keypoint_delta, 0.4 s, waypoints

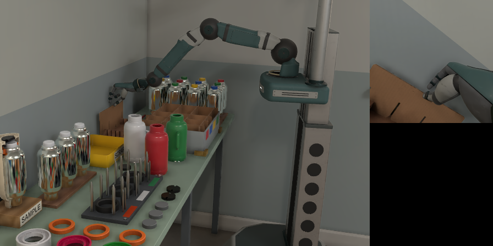R -329 554 2271, -49 87 1, -82 -47 32, 2, tips 15 34 124, 16 59 126, 6 43 74. Base. Camera 689, 1 27 96, 100 -4 0

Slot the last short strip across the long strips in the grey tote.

R500507500495496502503500499t500501500i500500500m500500500 B500500500
